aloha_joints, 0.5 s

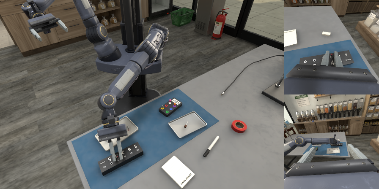R joints 9 -7 -16 107 63 66 77, 443 -246 378, 64 74 -22, 75 -66 -3, 110. L joints -9 83 21 31 87 -48 74, 828 91 51, 74 28 -61, 36 -93 0, 15. Torso joints 419. Camera 1159 259 701, -73 -12 -68, -12 99 -4
[-0.162, 1.450, 0.358, 0.542, 1.520, -0.842, 1.290, 0.14, 0.152, -0.122, -0.282, 1.872, 1.094, 1.156, 1.343, 1.00, 0.419]

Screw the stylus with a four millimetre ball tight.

[-0.233, 1.571, 0.367, 0.301, 1.553, -0.981, 1.279, 0.05, 0.152, -0.122, -0.282, 1.872, 1.094, 1.158, 1.342, 1.00, 0.419]
